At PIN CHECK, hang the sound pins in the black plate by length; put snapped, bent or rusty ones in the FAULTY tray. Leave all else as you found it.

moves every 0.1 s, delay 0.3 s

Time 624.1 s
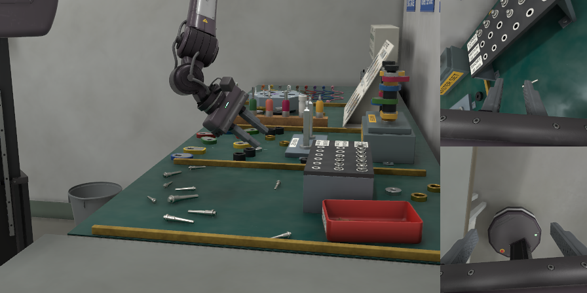C513 R381579451500600500401500487110e331540524 L525570566576565510449567447030e496468617

L473505511511510510500
L473505512511510510500
L473505512511511510500
L473506512510511510500
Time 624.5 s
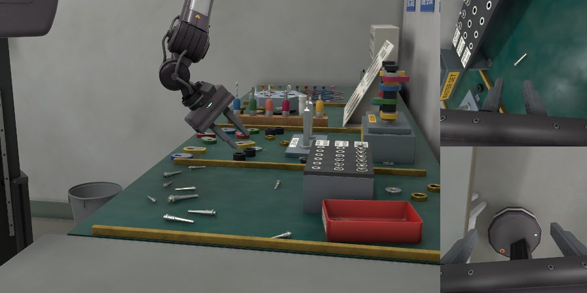C513 R381579451500600500401500487110e331540524 L513573572566575512430566471030e496467617

L474506512510511510500
L473506511509512510500
L473507511509512510500
L474507511508512510500
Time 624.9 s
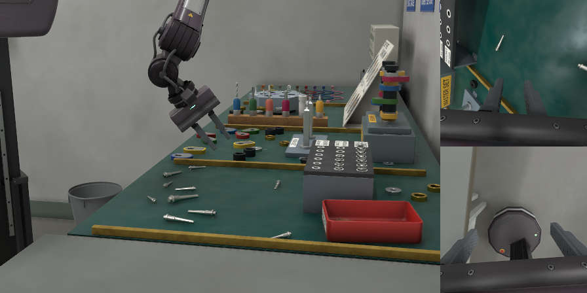C513 R381579451500600500401500487110e331540524 L503575576557581513419558491030e495467618

L474507510508512511500
L474507511508512511500
L473508511507513511500
L474509511507513510500
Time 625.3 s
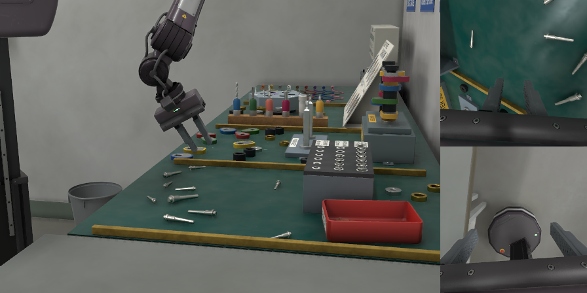C513 R381579451500600500401500487110e331540524 L492578581547587515412545514030e495466619

L474509511506513510500
L474510511506513511500
L475511511505513511500
L477513510505514511500
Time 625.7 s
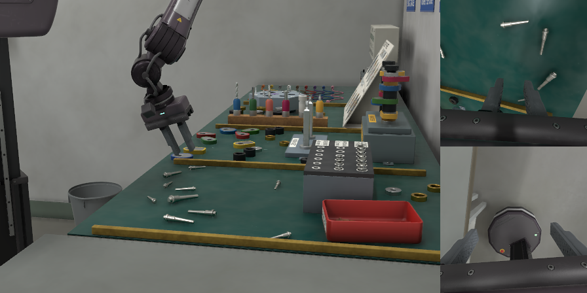C513 R381579451500600500401500487110e331540524 L479583586534592517411525539030e495466619

L479514510504513511500
L485514508503511509500
L492511505502509507500
L496506502501505504500
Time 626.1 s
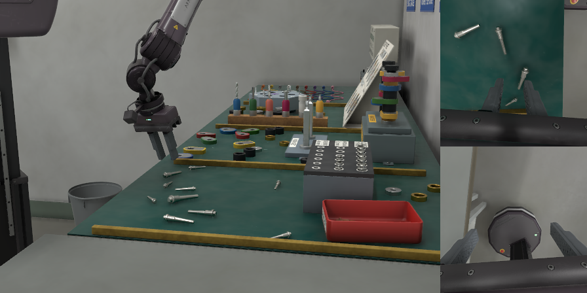C513 R381579451500600500401500487110e331540524 L470588590523595519418509556030e495467619

hold
hold
hold
L500505501500499500500
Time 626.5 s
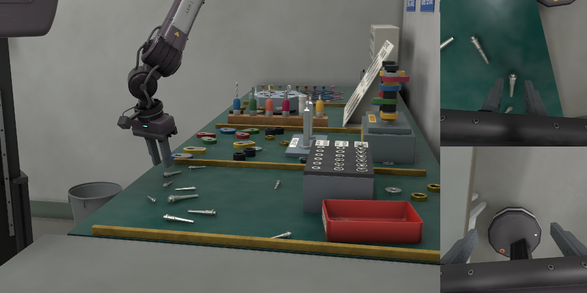C513 R381579451500600500401500487110e331540524 L467592592517597519424500565030e495469618

L500512501
L500514501500499500500
L500513502
L499509502
L499505501
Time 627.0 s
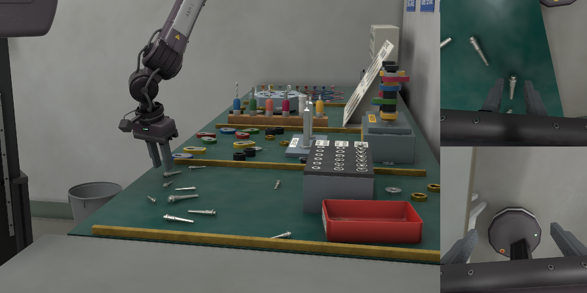C513 R381579451500600500401500487110e331540524 L468596592516597520423500564030e496472617

L499502500
hold
L499500500
L499500500500500500470
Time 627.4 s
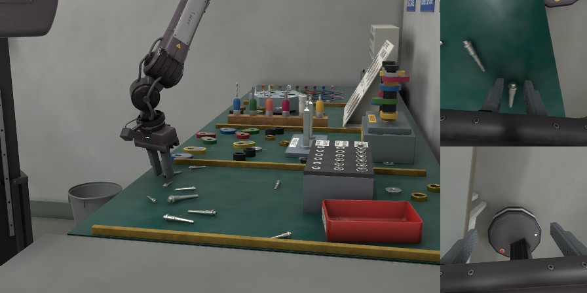C513 R381579451500600500401500487110e331540524 L468599592516597520423500563030e496474616

hold
hold
hold
hold
hold
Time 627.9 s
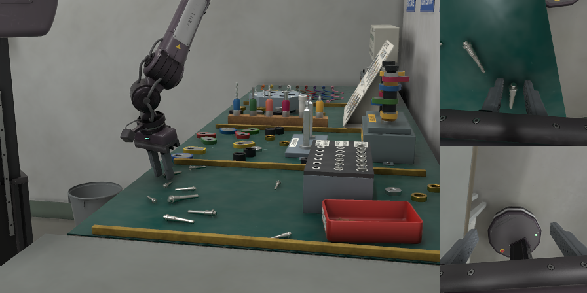C513 R381579451500600500401500487110e331540524 L468600592516597520423500563030e496474616

L499499501
hold
hold
hold
L500494500497497498500
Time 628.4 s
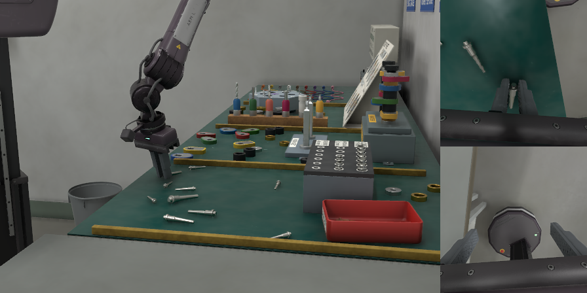C513 R381579451500600500401500487110e331540524 L468599592516597520423500563013e496474616

L502488499493494496500
L508482497489492495500
L516478494486491494500
L525475491485490494500e488462514
L532474489485490495500e486461513
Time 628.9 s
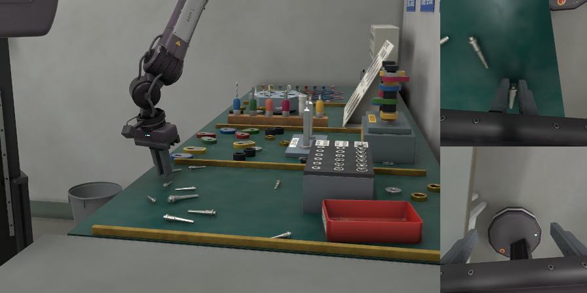C513 R381579450500600500401500487110e331540524 L469597592518597516420505560013e495470618

L536475487485490496500e486465509
L536477487485490496500e487471507
L538479486485490496500e487477507
L539480487485490497500
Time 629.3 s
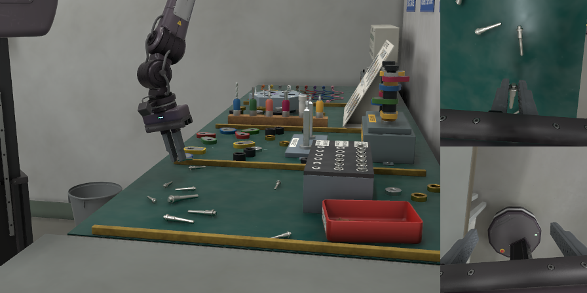C513 R381579451500600500401500487110e331540524 L480587588525597498413523544013e491454623

L538481487484490497500
L538482487484490498500
L539483486484491498500
L539484486484491499500
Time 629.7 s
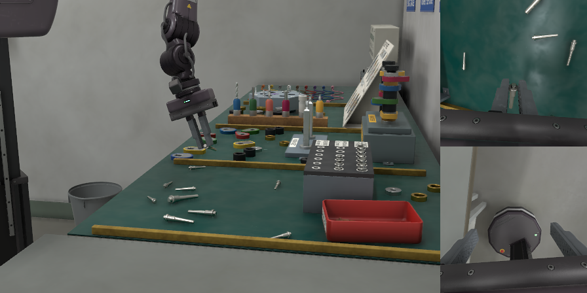C513 R381579451500600500401500487110e331541524 L497577582531593480409535523013e485443626

L540484486484491499500
L540484486484491500500
L539485486483492500500e500510505
L539486486483492500500e502514504
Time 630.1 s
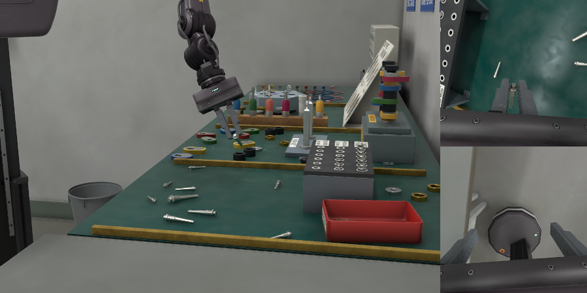C513 R381579451500600500401500487110e331540524 L514570576537585463408540500013e482440628

L540487486484492501500e505517502
L540488486484493501500e508518499
L540489486483493502500
L541490486483494502500
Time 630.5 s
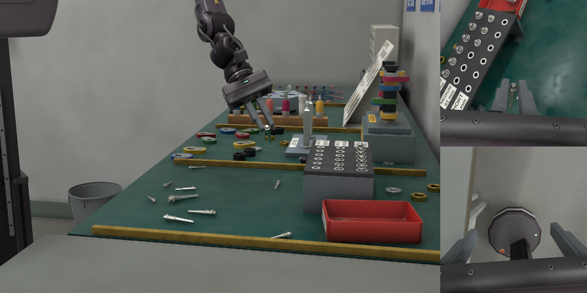C513 R381579451500600500401500487110e331540524 L535563568543573446410535476013e483445630

L541491486483494502500
L540494486483494503500
L536498488482494503500
L529501490483495503500
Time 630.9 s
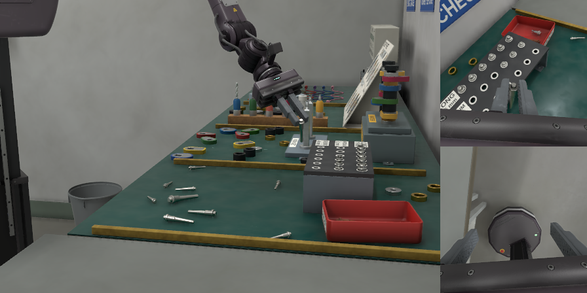C513 R381579451500600500401500487110e331540524 L552560563546561435411525461013e486452628

L518504493486496502500
L508506497489497502500
L502504499493499501500
hold
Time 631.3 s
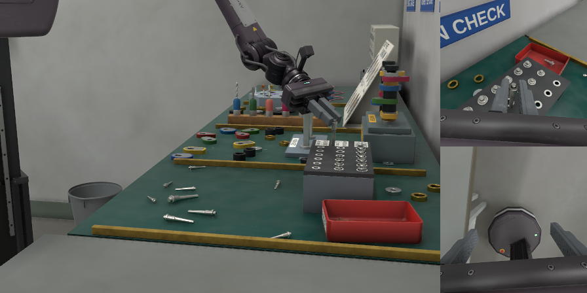C513 R381579451500600500401500487110e331540524 L568559557548545425414508450013e493465621

L498499501
hold
hold
L498502501
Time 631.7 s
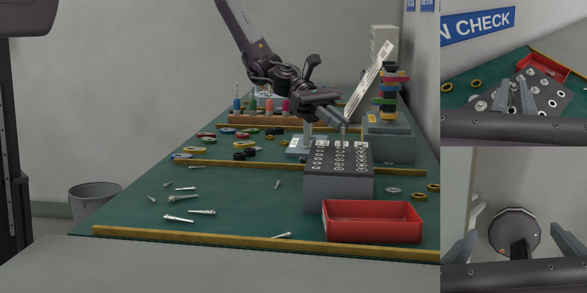C513 R381579451500600500401500487110e331540524 L571561556549537421415501448013e496472616

L498506501
L498511501
L498514501
L498515500
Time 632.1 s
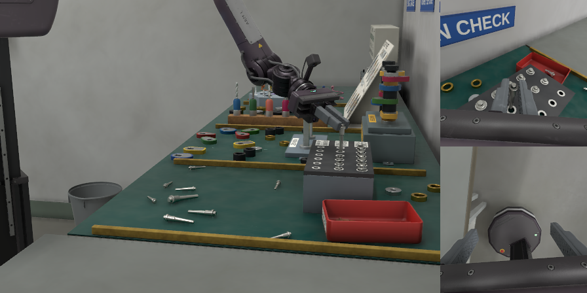C513 R381579451500600500401500487110e331540524 L571562556549537421415501447013e496472616

L498515501500499500500
L498514501
L498513501
L498509501
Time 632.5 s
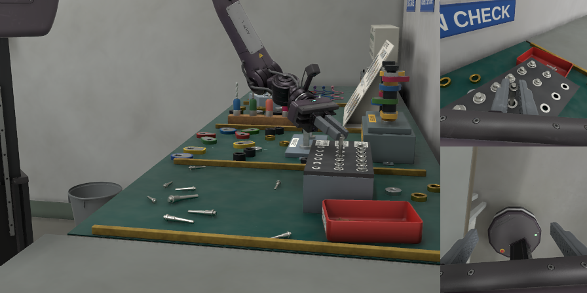C513 R381579451500600500401500487110e331540524 L571568556549537421415501448013e497478612

L498505501500500500510
L498502501500500500508
hold
hold
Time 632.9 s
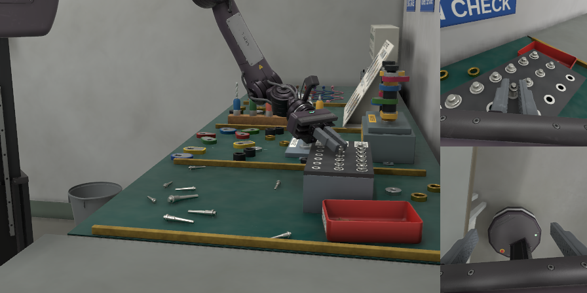C513 R381579451500600500401500487110e331540524 L570574556549537421415501447013e497484609

hold
L499498500
hold
hold
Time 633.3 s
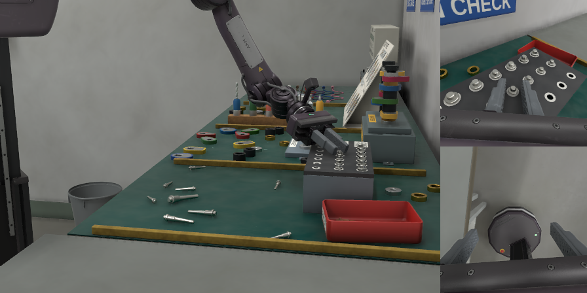C513 R381579451500600500401500487110e331540524 L570575557549537421415501447023e497485609

hold
hold
hold
L498494500503499504500
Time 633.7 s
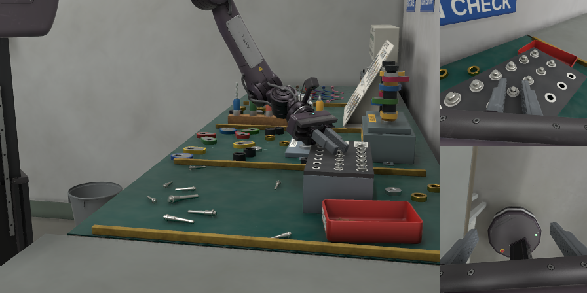C513 R381579451500600500401500487110e331540524 L570575556549537421415501447021e497485609

L496489499506498508500
L488485495508497511500
L477484490509496514509
L464487483510496515500
L455494478510496516500
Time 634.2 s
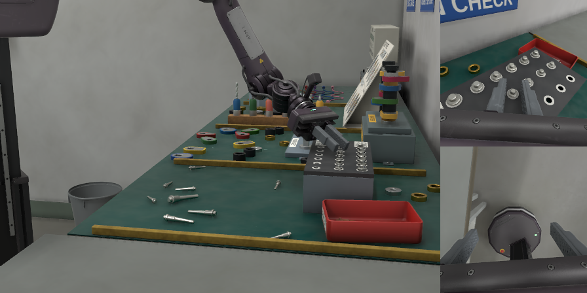C513 R381579451500600500401500487110e331540524 L570573556548544424416498445021e497478612

L452501477511495515500
L453505477512494515500
L453508477512494514500
L454511478511494514500
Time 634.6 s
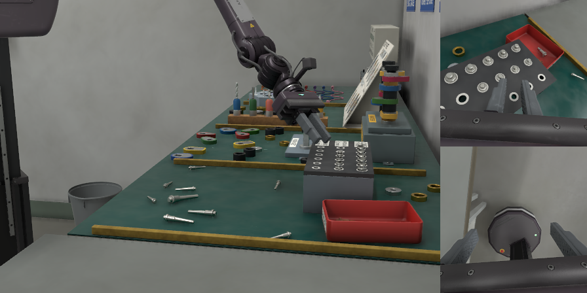C513 R381579451500600500401500487110e331540524 L554568548540566437423487438022e491461624

L454513479511493514500
L454514479512493513500
L455516479513493512500
L456518479513492512500
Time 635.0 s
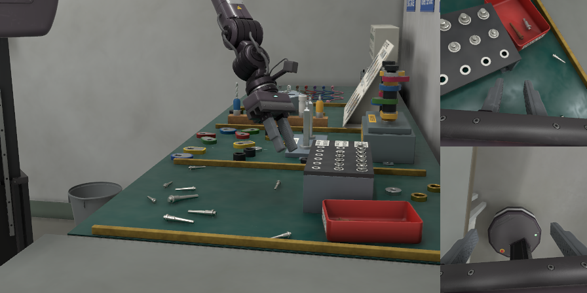C513 R381579451500600500401500487110e331540524 L534572538529583453432483428030e493463622

L457521479513492512500e518526459
L459523481513492511500
L467522485513492510500
L474521490513492510500
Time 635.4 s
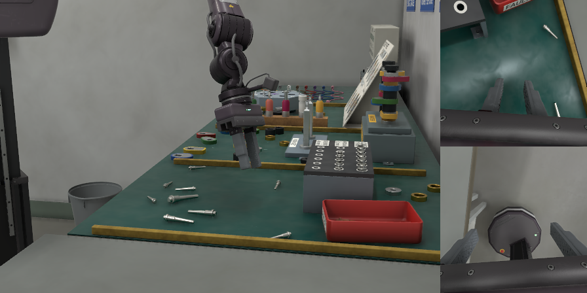C513 R381579451500600500401500487110e331540524 L517579530519594470443486419030e498471613

L484517494512493508500
L491512498509494506500
L496506500505497503500
hold
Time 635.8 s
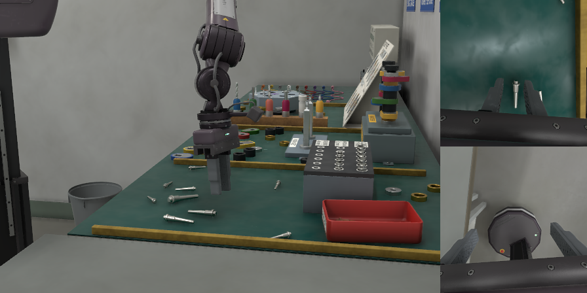C513 R381579450500600500401500487110e331540524 L502589522505599491455494411030e503482593

L499499501500500500500
L498499501
L498500501
L499505501
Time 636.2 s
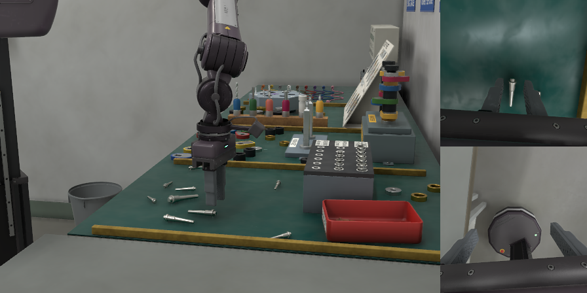C513 R381579451500600500401500487110e331540525 L500593522500600500460500408030e503485585

L499511501
L498513500
L498513501
L499510501
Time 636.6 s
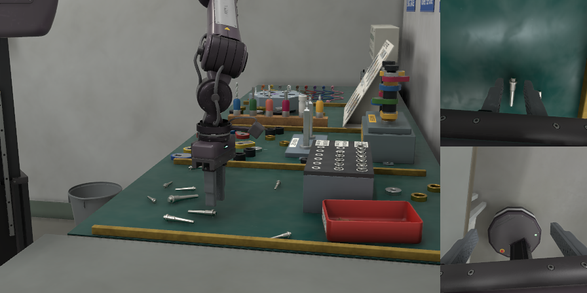C513 R381579451500600500401500487110e331540524 L500594522500600500460500408030e503486585

L499505501
L498502500
hold
L499499500
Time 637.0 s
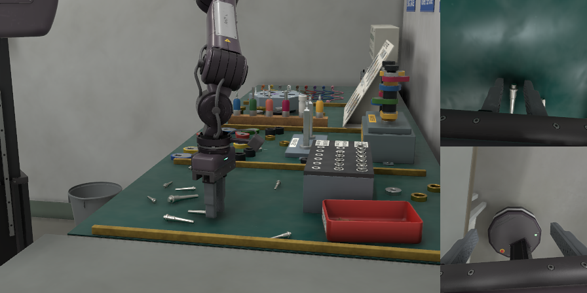C513 R381579451500600500401500487110e331540524 L500600522500600500460500408030e503488584

L499498501500499500470
hold
L499499500
hold
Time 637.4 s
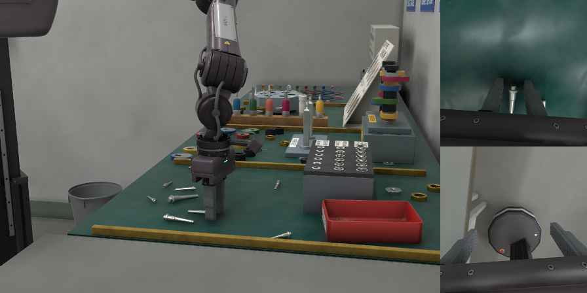C513 R381579451500600500401500487110e331540525 L500600522500600500460500408030e502488584

hold
hold
hold
hold
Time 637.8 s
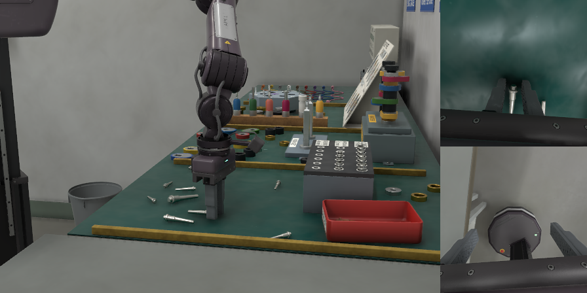C513 R381579451500600500401500487110e331540525 L500600522500600500461500408014e502488583

L500494501498501496500
L502488502495501491500
L506481505494501488500
L512475509493501487500
L521471513492501486500
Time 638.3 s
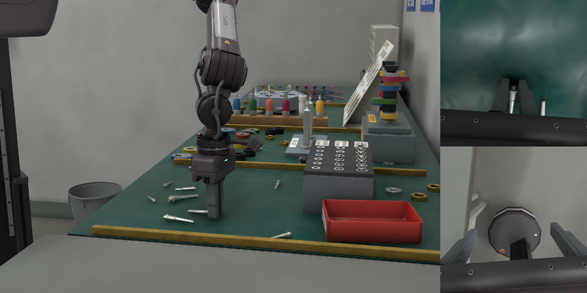C513 R381579450500600500401500487110e331540525 L500599522502600499460500408013e503488585

L527470516493501486500
L530472518493501486500
L532474519493501486500
L532476520493501486500
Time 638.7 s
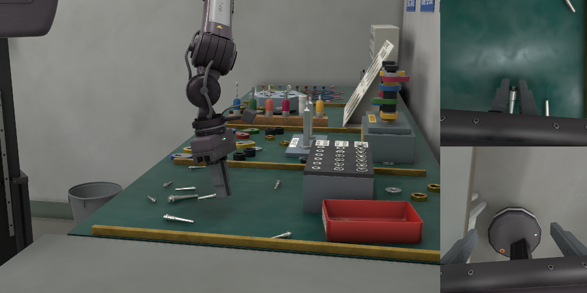C513 R381579451500600500401500487110e331540525 L508588527524596487458498409013e502478601

L533477520493501486500
L534478520493501486500
L534479521493500485500
L534480521493500485500
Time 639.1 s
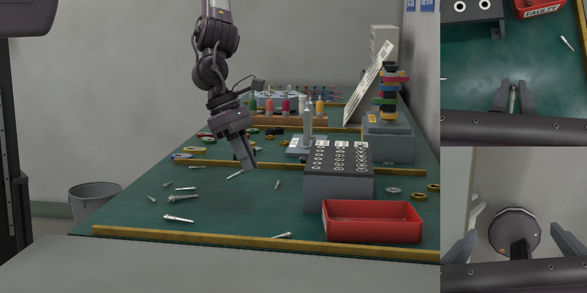C513 R381579451500600500401500487110e331540524 L523577535543587477457497410013e497469616

L535481521493501486500
L536482521493501486500e493493509
L537482521493501485500e495498506
L536483521493501485500
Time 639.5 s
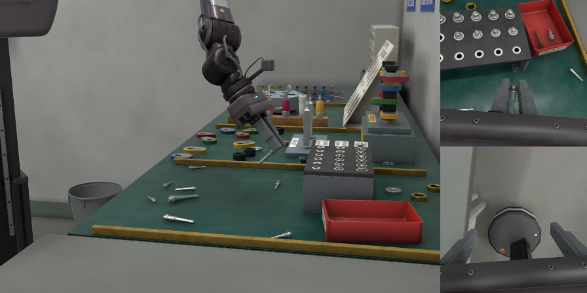C513 R381579451500600500401500487110e331540524 L539568544560573468455498411013e492462623

L536485522493500485500
L536488522493500485500
L536490521493500485500
L533495520493500486500
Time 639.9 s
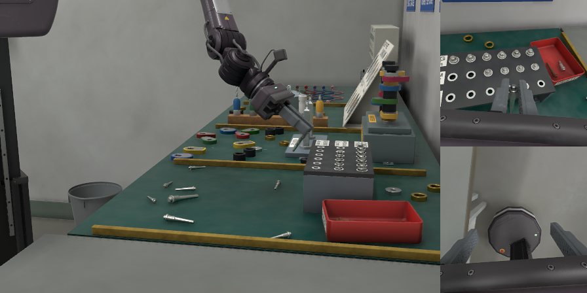C513 R381579451500600500401500487110e331540524 L554562552572557461454498411013e490460625

L527500517494500486500
L517504511494500487500
L507506505495500489500
L501503501497500493500
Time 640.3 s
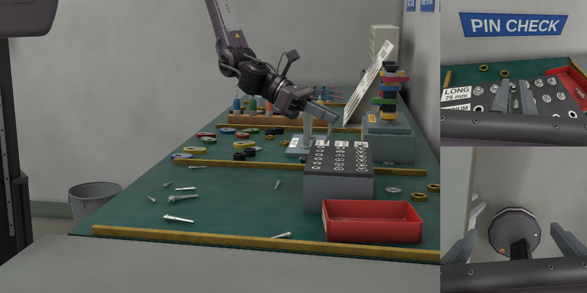C513 R381579451500600500401500487110e331540524 L570558562582536456453499412013e494465621

hold
hold
hold
L498502501
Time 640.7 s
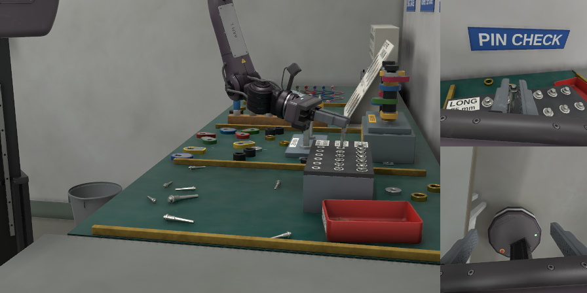C513 R381579451500600500401500487110e331540524 L575561565586520454452501412013e497476613

L498506501
L497511501
L497515501
L496517501
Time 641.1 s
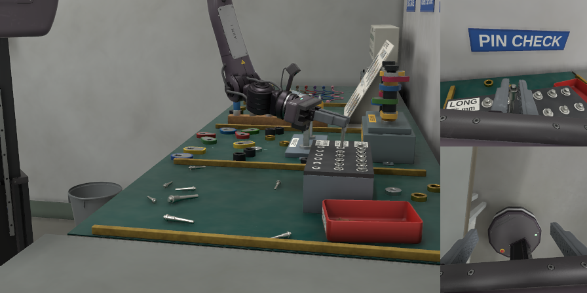C513 R381579451500600500401500487110e331540524 L575561565586520454453501412013e497477613

L496517502
L496516501
L497514501
L498509501
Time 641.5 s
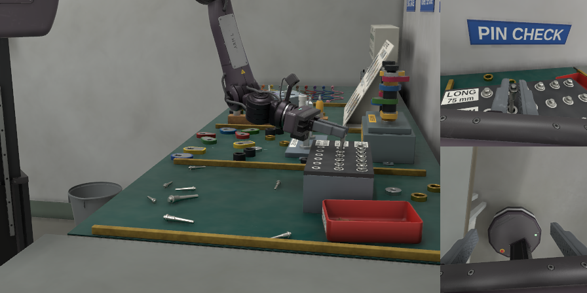C513 R381579451500600500401500487110e331540524 L574568565586520454453501412013e498482610

L498505501500499500510
L498502501500499500508
hold
hold
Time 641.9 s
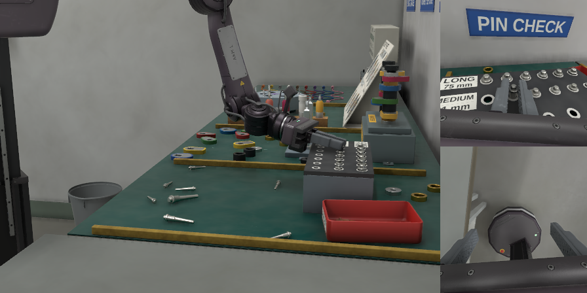C513 R381579451500600500401500487110e331540524 L574574565586520454453501412013e497488607

hold
hold
hold
hold
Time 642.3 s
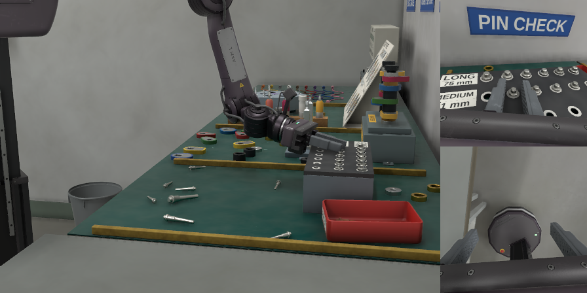C513 R381579451500600500401500487110e331540524 L574575566587520454453501412023e497489606

hold
hold
hold
hold
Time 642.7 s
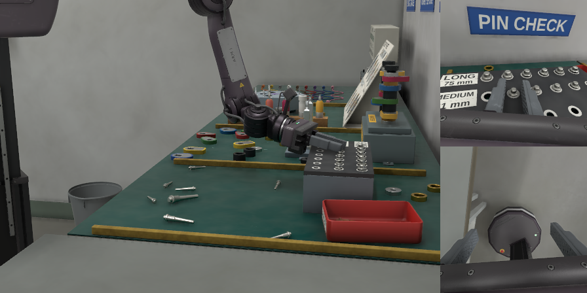C513 R381579451500600500401500487110e331540524 L574575566587520454453501412022e497489607

L496495499502500505500
L492492497503500509500
L483491493504499511500
L472493487504499512509
L464495482504500512500
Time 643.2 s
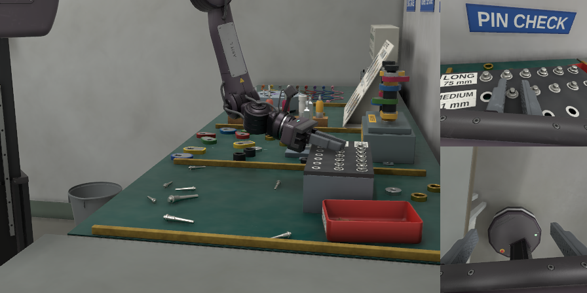C513 R381579451500600500401500487110e331540524 L573574565586525455454500411021e497486608

L459498480504500512500
L457501479504499512500
L458503479504499512500
L457505480505499512500
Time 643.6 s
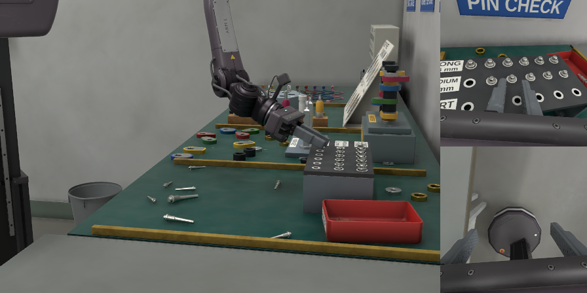C513 R381579451500600500401500487110e331540524 L558572558579545459455497411024e496471617

L457505480505499512500
L457505479504499512500
L457506480504498512500
L457507480505498512500
